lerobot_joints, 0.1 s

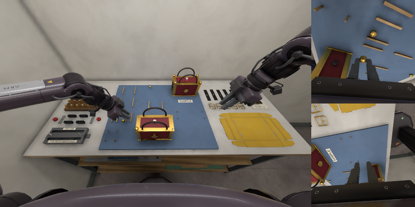R joints 141 71 -131 109 -79 32 43, 436 -301 215, 3 34 -94, -100 9 0, 17. L joints 110 60 -122 116 -46 12 72, 463 154 91, 13 -45 -88, 96 27 0, 17. Torso joints 741. Base. Head 0 50. Camera 132 0 587, 64 0 -77, 0 -100 0
{"right_j1.pos": 141.3, "right_j2.pos": 71.0, "right_j3.pos": -130.8, "right_j4.pos": 109.4, "right_j5.pos": -79.2, "right_j6.pos": 32.1, "right_j7.pos": 43.1, "right_grip.pos": 15, "left_j1.pos": 109.9, "left_j2.pos": 60.2, "left_j3.pos": -122.0, "left_j4.pos": 115.7, "left_j5.pos": -45.9, "left_j6.pos": 12.0, "left_j7.pos": 72.4, "left_grip.pos": 15, "t1.pos": 740.6, "forward.pos": 0.0, "left.pos": 0.0, "turn_left.pos": 0.0, "pan.pos": 0.1, "tilt.pos": 49.9}

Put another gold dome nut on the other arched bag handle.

{"right_j1.pos": 141.2, "right_j2.pos": 70.9, "right_j3.pos": -130.8, "right_j4.pos": 109.4, "right_j5.pos": -79.2, "right_j6.pos": 32.1, "right_j7.pos": 43.1, "right_grip.pos": 15, "left_j1.pos": 115.0, "left_j2.pos": 58.8, "left_j3.pos": -119.3, "left_j4.pos": 117.9, "left_j5.pos": -49.7, "left_j6.pos": 15.1, "left_j7.pos": 77.5, "left_grip.pos": 0, "t1.pos": 740.3, "forward.pos": 0.0, "left.pos": 0.1, "turn_left.pos": 0.0, "pan.pos": 0.1, "tilt.pos": 49.9}
